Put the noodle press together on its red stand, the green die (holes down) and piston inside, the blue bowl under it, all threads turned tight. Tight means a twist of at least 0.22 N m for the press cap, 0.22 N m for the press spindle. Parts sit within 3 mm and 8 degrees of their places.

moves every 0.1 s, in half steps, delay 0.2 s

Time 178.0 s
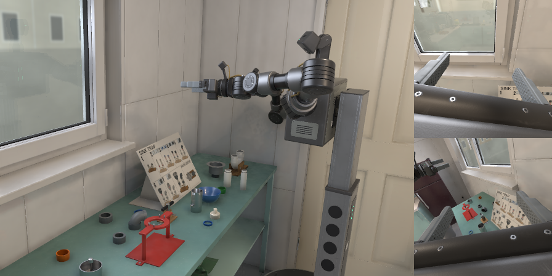C514 R543554753423507436437509577110e611598830 L480539631405507531532526591110e586517560

R500468500e507470495 L500468500e495468495
R500482500e509484495 L500482500e495482495
hold
hold
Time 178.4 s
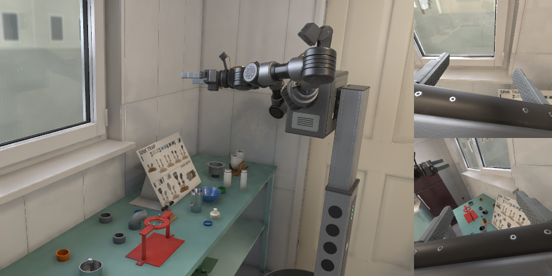C514 R543548753423507436437509577110e612592829 L480533631405507531532526591110e585511559

hold
hold
hold
L478506501501498496470
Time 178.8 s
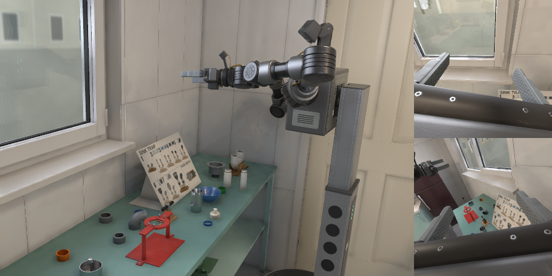C514 R543548753423507436437509577110e612592829 L480533631405507531532526591110e585511559

L451514504499494494500
L422534508498492488500
L408552512498490486500
L413574519500488484500
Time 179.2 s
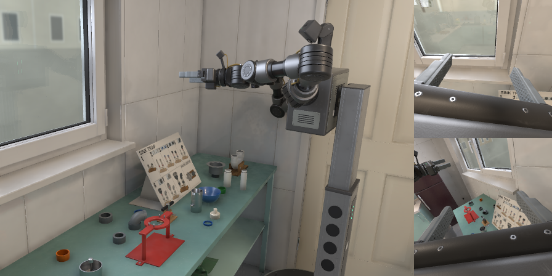C514 R543548753423507436437509577110e612592830 L475534631405510529530526592087e576509561

R500500500 L428592525500488484500
L448606528500488484500
L464614530500488482500
L478618531500488482500
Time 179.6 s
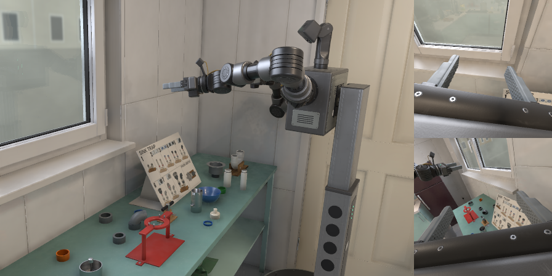C514 R543548753423507436437509577110e612592830 L457553636405522521526523594080e554518565

L486620534502488482500
L495620536502488484500
L504618535502488484500
L512618534502488484500
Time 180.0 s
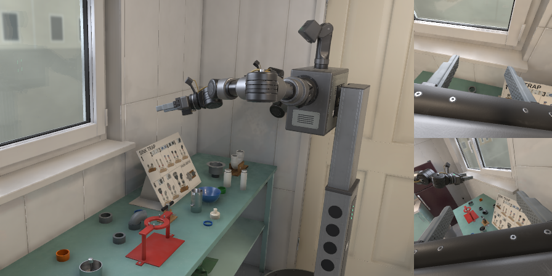C514 R543548753423507436437509577110e612592830 L453574642406532514521519596080e539542569

L520620533502488484500
L526618534502490484500
L530616532504490484500
L536614531504488482500
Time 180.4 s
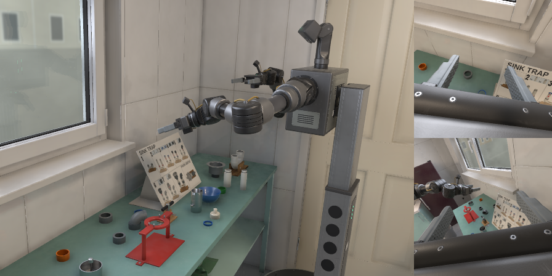C514 R543548753423507436437509577110e612592830 L457600649410543507515515598080e533565576

L540608531506488485500
L537586527505492489500
L532566518503494490500
L529552514503494492500e484502514
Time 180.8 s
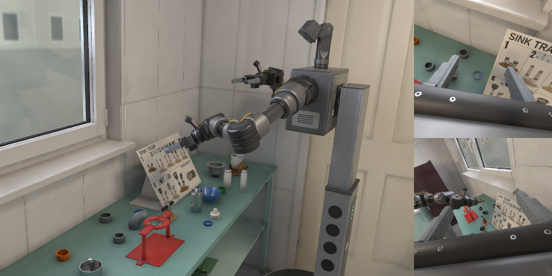C514 R543548753423507436437509577110e612592830 L464621655415552502509511599080e533579581

L528548516503494494500e471488524
L529548514503496494500e458478529
L529546512503496494500e455470537
L529542510503496494500e453466540
